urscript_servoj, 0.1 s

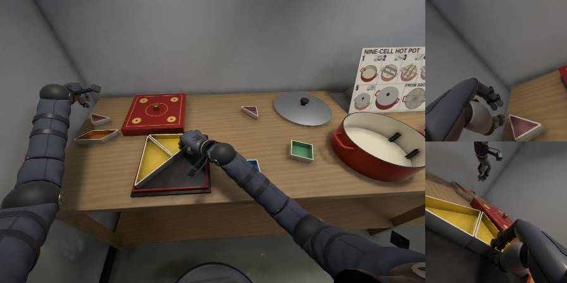R joints 25 12 -41 100 17 -45 11, 572 54 37, 37 32 -87, 70 52 49, 0, tips 15 39 124, 24 53 126, 6 54 125, -10 43 56, -22 42 51. L joints 54 25 -11 56 7 -49 19, 790 456 135, 38 15 -91, -85 -34 -41, 13, tips 15 -33 124, 24 -61 126, 7 -61 126, -10 -40 66, -22 -39 60. Torso joints 649. Base. Camera 129 -8 559, 67 -7 -74, -11 -99 0
servoj([0.4379, 0.2054, -0.7119, 1.7536, 0.3032, -0.7883, 0.1899]) # right
rq_move(255) # right
set_thumb([0.015, 0.039, 0.124]) # right
set_index([0.024, 0.053, 0.126]) # right
set_middle([0.006, 0.054, 0.125]) # right
set_ring([-0.010, 0.043, 0.056]) # right
set_little([-0.022, 0.042, 0.051]) # right
servoj([0.9416, 0.4436, -0.1834, 0.9695, 0.1275, -0.8627, 0.3333]) # left
rq_move(221) # left
set_thumb([0.015, -0.033, 0.124]) # left
set_index([0.024, -0.061, 0.126]) # left
set_middle([0.007, -0.061, 0.126]) # left
set_ring([-0.010, -0.040, 0.066]) # left
set_little([-0.022, -0.039, 0.060]) # left
set_torso([0.649])
set_base([0.000, 0.000, 0.0000])

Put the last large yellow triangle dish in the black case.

servoj([0.4383, 0.2046, -0.7123, 1.7523, 0.3030, -0.7881, 0.1899]) # right
set_thumb([0.018, 0.051, 0.120]) # right
set_index([0.022, 0.047, 0.124]) # right
set_middle([0.006, 0.049, 0.123]) # right
set_little([-0.021, 0.041, 0.051]) # right
servoj([0.9408, 0.4439, -0.1831, 0.9710, 0.1276, -0.8633, 0.3334]) # left
rq_move(220) # left
set_index([0.024, -0.060, 0.125]) # left
set_little([-0.021, -0.040, 0.059]) # left
set_base([0.000, 0.000, -0.0004])
